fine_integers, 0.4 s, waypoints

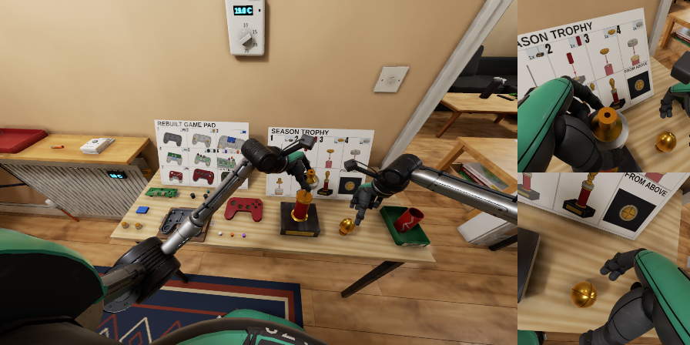R 478 -219 131, -38 9 -92, 90 -18 -39, 82, tips 15 -2 125, 24 95 125, 6 95 125, -10 40 66, -21 39 60. L 481 -44 244, -4 -59 -81, -100 6 0, 34, tips 15 -13 124, 15 -79 125, 6 -45 63, -10 -43 56, -22 -42 51. Base. Camera 99 19 627, 70 17 -70, 23 -97 -1
47786,-21908,13103,-21734,-17670,3417,8191,1509,-159,12470,2380,9527,12548,643,9536,12508,-1005,4048,6638,-2091,3919,5955,48141,-4355,24421,17946,-19049,5852,3365,1479,-1313,12418,1461,-7879,12506,613,-4475,6285,-1030,-4289,5600,-2237,-4218,5106,0,0,0

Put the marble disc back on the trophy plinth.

47779,-21904,13109,-21733,-17670,3414,8221,1540,-230,12461,2377,9543,12546,639,9552,12509,-1008,4045,6642,-2133,3918,5884,48191,-4407,23325,17948,-19045,5849,1869,1607,-2818,12215,1619,-6348,12299,613,-4477,6277,-1063,-4234,5582,-2179,-4173,5096,3,5,0
